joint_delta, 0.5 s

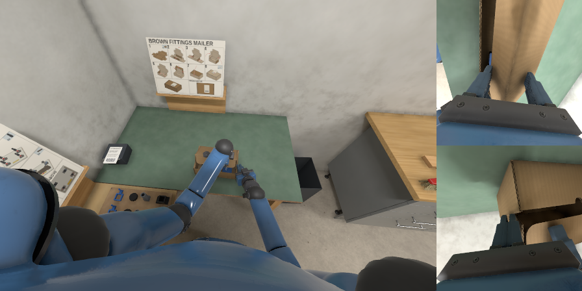R joints -19 -7 86 8 -18 -10, 539 -46 94, 81 33 -48, -38 93 0, 4. L joints -23 14 87 -7 -85 -67, 555 39 136, 31 0 -95, 95 1 31, 65. Torso joints 800. Base. Head 8 55. Camera 99 10 916, 57 8 -82, 14 -99 0

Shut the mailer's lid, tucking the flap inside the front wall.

R499503494499495501503 L488462501476580522496 B500500500 E500500
